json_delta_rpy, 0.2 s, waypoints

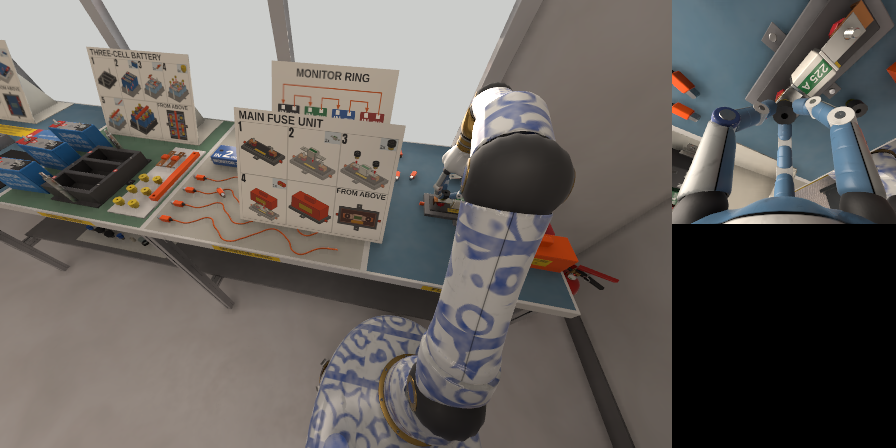R 552 -46 67, -1 0 -100, -99 -14 1, 21, tips 0 -18 146, 18 9 146, -15 10 147. Base. Camera 13 166 542, 60 13 -79, 21 -98 0

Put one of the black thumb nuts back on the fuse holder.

{"arm": {"position": {"x": 0.3, "y": 1.1, "z": -1.7}, "rotation": {"roll": -0.3, "pitch": 0.0, "yaw": -2.5}, "grip": 0.05, "thumb": {"thumb_x": 0.0, "thumb_y": 11.3, "thumb_z": -4.7}, "index": {"index_x": -10.9, "index_y": -8.2, "index_z": -5.6}, "middle": {"middle_x": 11.0, "middle_y": -12.2, "middle_z": -6.6}}, "base": {"forward": 0.2, "left": 0.1, "turn_left": 0.0}}
